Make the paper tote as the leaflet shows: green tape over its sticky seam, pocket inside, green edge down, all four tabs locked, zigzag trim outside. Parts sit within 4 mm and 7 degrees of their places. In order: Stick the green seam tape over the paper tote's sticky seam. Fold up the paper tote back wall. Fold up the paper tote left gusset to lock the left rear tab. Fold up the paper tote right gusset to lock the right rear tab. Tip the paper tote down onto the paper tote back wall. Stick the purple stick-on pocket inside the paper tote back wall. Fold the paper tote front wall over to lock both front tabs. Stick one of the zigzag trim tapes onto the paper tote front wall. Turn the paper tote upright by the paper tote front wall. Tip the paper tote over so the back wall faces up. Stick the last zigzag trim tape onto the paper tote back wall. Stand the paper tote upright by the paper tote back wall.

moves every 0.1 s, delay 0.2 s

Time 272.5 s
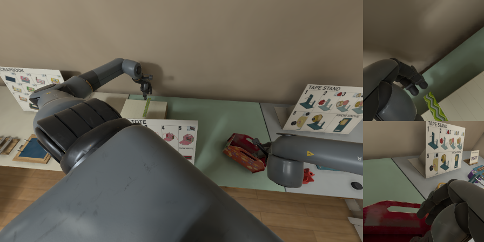C560 R586633289488597522587499549030t517524623i526570625m506570624r487540567e613520231 L443655390497592462493462408067t516495623i527412625m506412624r487460566e405575310 E540560

R499501495500473501500e510507461
R500501496501483500500e506506475
Re502503491
hold
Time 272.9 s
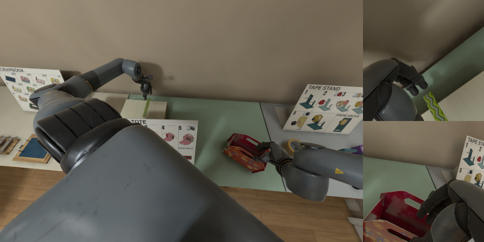C560 R585633287480597515561500579030t517524623i526570625m506570624r487540567e617519217 L443655390497592462493462408067t516495623i527412625m506412624r487460566e405575310 E540560

hold
hold
hold
R497509502499501500500i500499500e504513504
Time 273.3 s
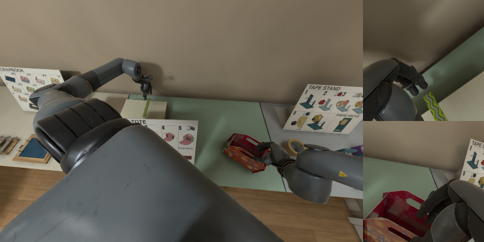C560 R585633286480597516559499580030t517524623i526570625m506570624r487540567e617520214 L443655390497592462493462408067t516495623i527412625m506412624r487460566e405575310 E540560

R492517505499503501500t500506499i500497499m500498499r500500499e507524508
R492519506t500502500i500498500m500499500r500501500
R495516505t500503500i500496500m500496500r500500501
R498509503t500502501m500497501r500500501
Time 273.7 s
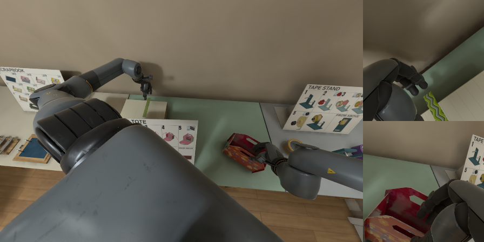C560 R583638288479597515561501579026t517526623i525568624m506569624r487540566e619525217 L443655390497593462493462408067t516495623i527412625m506412624r487460566e405575310 E540560

Ri500497500m500496500
R500500499t501507498i500496499m500497499r500500499
Rt500501500i500499500m500498500
Rt500502500
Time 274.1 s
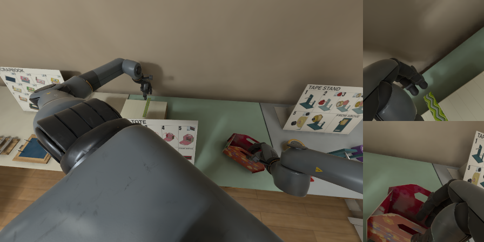C560 R582641289479597515562501579020t517529624i525565624m506565624r487540567e619530220 L443655390497592462493462408067t516495623i527412625m506412624r487460566e405575310 E540560

Rt500509498i500496499m500496499r500500498
Rt500501500i500497500m500497500r500500501
Rt500506498i500496499m500497499r500500499
Rt499496501i500501501m500500501r500500501
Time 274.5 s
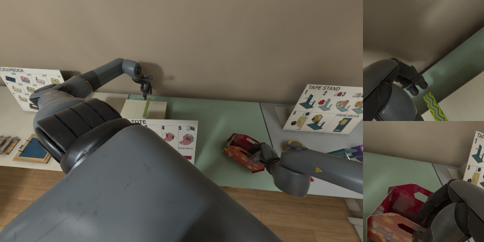C560 R582642289479597515562501579010t517535622i525562624m506562624r487540565e619530220 L443655390497592462493462408067t516495623i527412625m506412624r487460566e405575310 E540560

Rt500501500i500501500m500499500
R500500500t501507498i500497499m500496499r500500498
Rt500501501i500497500m500497500r500500501
Rt500503500i500498500m500498500r500501500
Rt499495502i500502501m500501501r500500502
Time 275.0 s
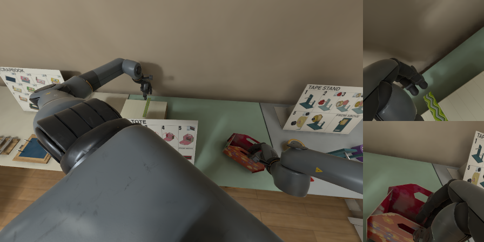C560 R582642289479597515562501579007t517537622i525561624m506560624r487540566e619530220 L443655390497592462493462408067t516495623i527412625m506412624r487460566e405575310 E540560

Rt500499500i500501500m500499500
Rt501508498i500496499m500496499r500500498
Rt500503501i500496501m500496501r500499500
Rm500497501r500500501
Rt499495501i500497501m500502501r500500501
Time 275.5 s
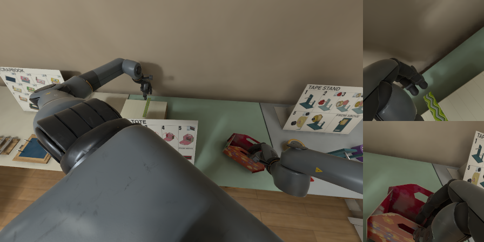C560 R582642289479597515562501579003t517538622i525559624m506557624r487540566e619530220 L443655390497592462493462408067t516495623i527412625m506412624r487460566e405575310 E540560

Rt500502499i500498499m500499499
Rt501513495i499493497m500493497r500500498
Rt503523492i499489496m500488495r500500497
Rt503525489i499487495m500488494r500500497
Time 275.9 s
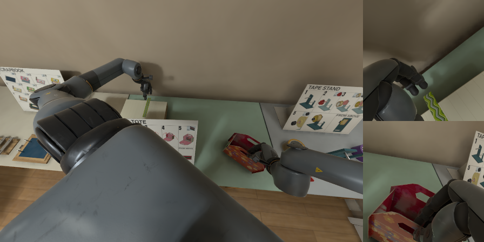C560 R582642289479597515562501579002t517537624i524555625m506556625r487540567e619530220 L443655390497592462493462408067t516495623i527412625m506412624r487460566e405575310 E540560

Rm500488494r500500497
Rr500500497
Rr500500497
Rr500500497
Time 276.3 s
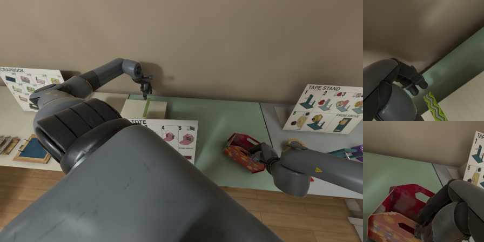C560 R582642289479597515562501579000t516541623i524554625m506554624r487540563e619530220 L443655390497592462493462408067t516495623i527412625m506412624r487460566e405575310 E540560

hold
R499499501500501500500r500501497
R497493507500508500500
R493487515500516499500
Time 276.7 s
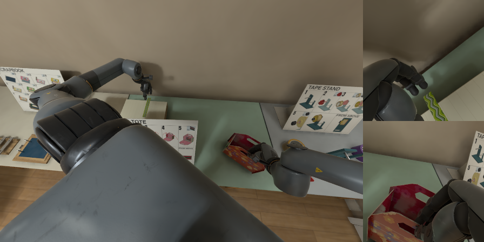C560 R582641289479597515562501579000t516541623i524554625m506554624r487540560e619530220 L443655390497592462493462408067t516495623i527412625m506412624r487460566e405575310 E540560

R491489521500522499500i499487494r500501499
R490495525500526500500
R490498527500528500500
R491498527500528499500
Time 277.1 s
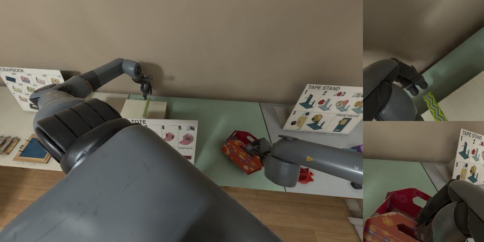C560 R580637295484597520577500564000t516541623i524554625m506553624r487542557e618531227 L443655390497593462493462408067t516495623i527412625m506412624r487460566e405575311 E540560

R492498526500527500500
R494499527500527500500
R495499527500527500500
R496500526500527501500
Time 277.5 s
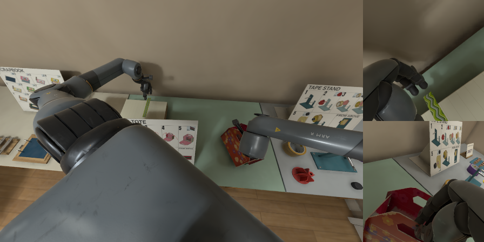C560 R576637307493597525597501526000t516541623i524554624m506553624r487542557e612540243 L443655390497592462493462408067t516495623i527412625m506412624r487460566e405575310 E540560

R499500526501527502500
R501500526502527503500
R504499522502526504500
R507499517503524506500
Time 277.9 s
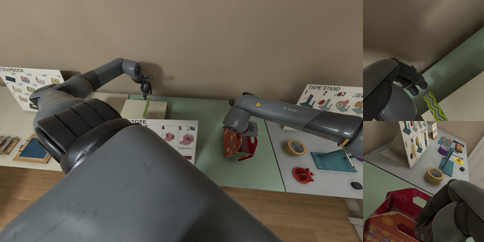C560 R575637318502597526599503484000t516541623i524554625m506553624r487542557e603549255 L443655390497592462493462408067t516495623i527412625m506412624r487460566e405575310 E540560

R515500507505519510500
R525501497508513514500
R531501487511507517500
R532501480513503519500
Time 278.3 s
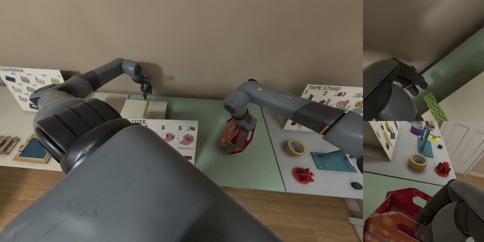C560 R578637325501596529586514450000t516541623i524554624m506553624r487542557e601555257 L443656390497592462493462408067t516495623i527412625m506412624r487460566e405575310 E540560

R531503477513500519500
R531505477513499519500t504522490m500488493r500501499
R531507478513500519500
R531508479512500519500
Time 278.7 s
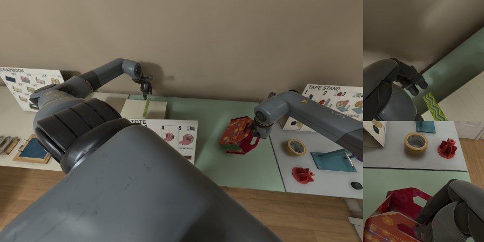C560 R590637319479586546574545450000t516541623i524554624m506554624r487542557e615555236 L442655390497592462493462408067t516495623i527412625m506412624r487460566e404575310 E540560

R532513478512500519500
R532518478512500519500
R532523478510501517500
R532527479507501514500
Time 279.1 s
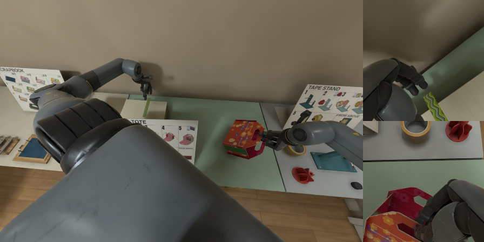C560 R604641310457567560557572461000t517541623i524554624m506553624r486543556e621558210 L443655390497592462493462408067t516495623i527412625m506412624r487460566e405575310 E540560

R529529481502502510500
R525530484498502506500
R517525488497502503500
R510518493497501502500
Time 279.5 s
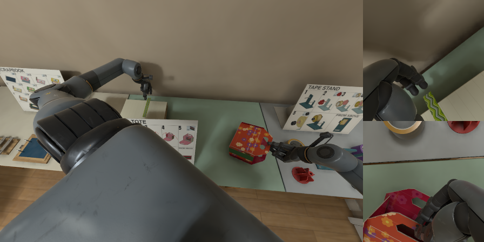C560 R617651302445550567539586468000t517541623i524554624m506553624r486543556e619567199 L443655390497592462493462408067t516495623i527412625m506412624r487460566e404575311 E540560

R508515495497501501500
R507514495498501501500
R504508497
R501503499499500500500
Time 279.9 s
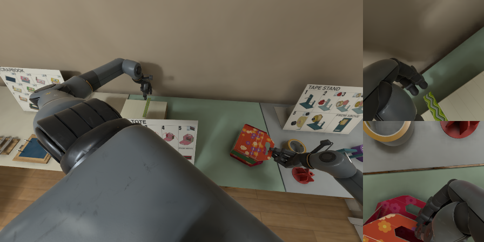C560 R624660297444551566535586463000t517542623i524555625m506554625r486543556e618572200 L443655390497592462493462408067t516495623i527412625m506412624r487460566e405575310 E540560

R500501500
hold
Rt503516494i499489496m500489494 L500501500
Rt501506498i500496499m500496498 L500508501
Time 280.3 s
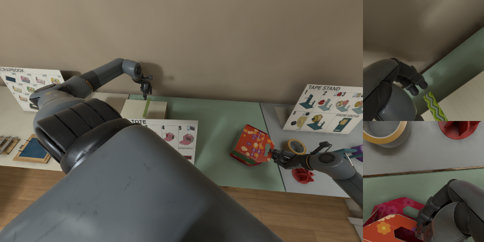C560 R625663297444551566534586463000t517542622i524555625m506555625r486543556e617574200 L443655390497592462493462408067t516495623i527412625m506412624r487460566e405575310 E540560

Rt500499500i500501500m500501500 L500516502
Rt500499500 L500519503
Rt500501500m500499500 L500518503501500500500
Rt500500499m500500499 L500518502
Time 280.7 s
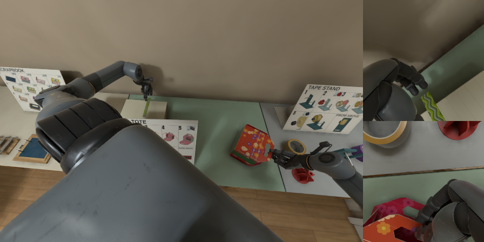C560 R625663297444551566534586462000t516540623i524556625m506556625r486543556e617574201 L443660391497592462493462408067t516495623i527412625m506412624r487460566e406577311 E540560

R501499498t500498499i500502499m500502499 L500517501
R507494492t500491500i501509500m500509499r500499503 L500514500
R513487487t501484500i501514499m500514499r500498506 L500511499
R515482491t501488501i501510500m500509500r500498507 L500506494
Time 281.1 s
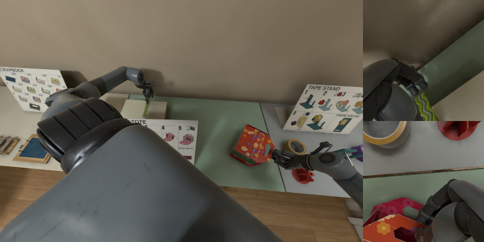C560 R625662296444551565534586462003t516539622i524558625m506558625r486543556e617573200 L443668391497593462493462408067t516495623i527412625m506412624r487460566e409581312 E540560

R514479499t500497501i500501500m500501500r500498506 L499501489
R512478510t500500501r500499505 L498499488
R509480518499500500500t500503500i500499500m500498500 L499500490t500498500i500503500m500502500
R501485521496500497500i500499500m500501500 Lt501495500i500502500
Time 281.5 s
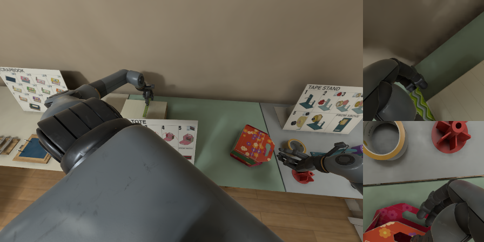C560 R631654294444551566534586462024t517527623i525568625m506567624r487540564e618569197 L442670388497593463493463407067t516495623i527412625m506412624r487460566e408582311 E540560

R495489520492500494500t500505499i500498500m500499500r500501500 L499499501t501492500i500503500m500503500r500500497
R489494517489500491500t500501500i500498500r500500501 L499499503t501491500i500504500m500504500
R486499513488500490500t500503500i500495500m500496500 L500499503t500494500r500500497
R490500507492500493500m500496500 L500499502t500495500i500503500m500503500r500500497
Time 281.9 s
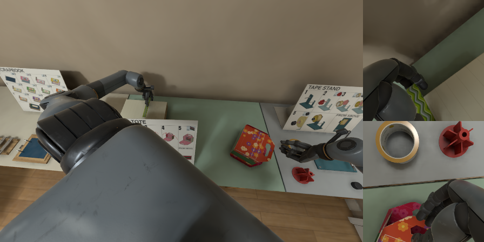C560 R631648302448560561539580455019t517530623i525565625m506566624r487540566e620566204 L442670387497593463493463407058t517489623i527414625m506414624r487460565e406581309 E540560

Rt500501500i500499500m500499500r500500499 L500498503t500499500i500501500m500501500r500500497
Rt500506499i500497499m500498499r500500497 L501497503t500495500i500505500m500504500r500500497
Rt500499500i500499500m500500501r500500499 L501498502t500496500r500500497
Rt500502500i500498500m500498500 L500499502t499498500m500504500r500500506
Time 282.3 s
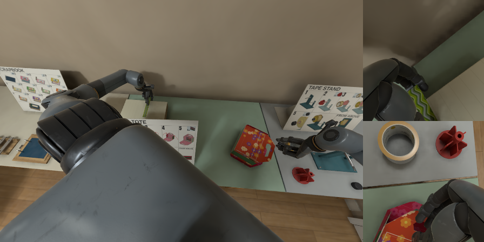C560 R628648304453569555546572448014t517532623i525562625m506563624r487540566e621563211 L442669388497593463493462408050t517484623i527417625m506417624r487460561e408581309 E540560

Rt500498501i500501501m500499501r500500502 L500499503t499498500i500505500m500505500e502504499
Rt500502500i500499500m500499500r500500501 L500499503i500505500m500505500
Rt500499500i500501500 L500499503t500497500i500505500m500505500
Rt500499500 L501498503t500497500i500505500m500505500
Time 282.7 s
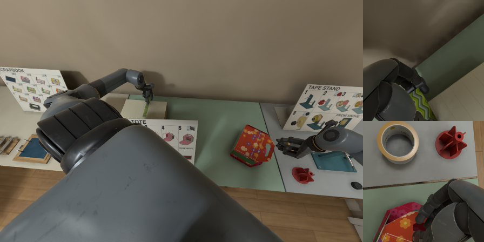C560 R628649304453569555546572448012t517533623i525561625m506561625r487540566e620563211 L442669389497593463493463407041t517480623i526423625m506423624r487460566e408582310 E540560

L501498503i500505500m500505500
L500499503t500497500i500505500m500505500
L500499502t500497500i500505500m500505500
L500499502t500497500i500505500m500505500
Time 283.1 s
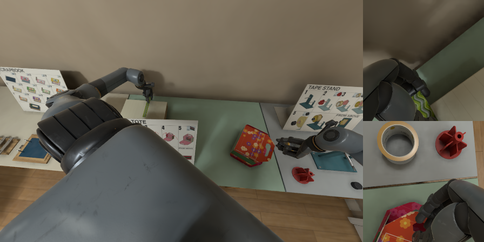C560 R628649304453569555546572448012t517533623i525561625m506561625r487540567e620563211 L442668391497593463494463408031t517477623i526429625m506429624r487460566e409582311 E540560

L500498503t500497500i500505500m500505500
L500498503t500497500i500505500m500505500
L501498503t500494500i500505500m500505500
L500499503t500496500i500505500m500505500
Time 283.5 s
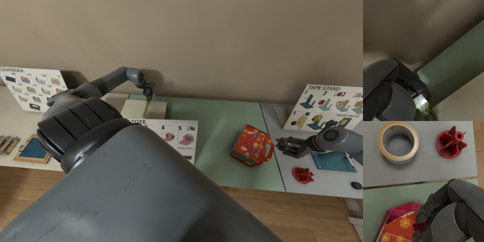C560 R628649304453569555546572448012t517533623i525561625m506561625r487540567e620563211 L442668392497593463493462408022t517474623i525436625m506436624r487460566e409582312 E540560

L500499503t500496500i499505500m500505500
L500499503t500496500i500504500m500504500
L500499503t500496500
Lt500496500
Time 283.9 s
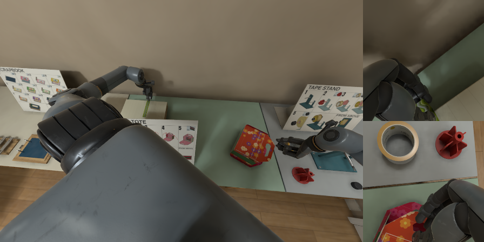C560 R628649304453569555546572448012t517533623i525561625m506561625r487540567e620563211 L443667393497593463493463408011t517469623i525442625m506442625r487460566e410582312 E540560

Lt500498500
Lt500497499i500503499m500502499r500500499
Lt500499500i500503500m500502500r500500501
Lt500496500i500505500m500505500
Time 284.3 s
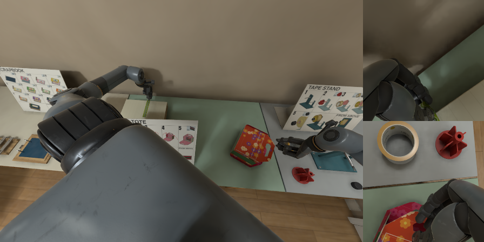C560 R628649304453569555546572448012t517533623i525561625m506561625r487540567e620563211 L443667394497593463493463408005t517465623i524443625m506444624r487460566e410582313 E540560

Lr500500501
Lt500496500
Lt500498499m500501499r500500499
Lt501494498i500503499m500502499r500500497
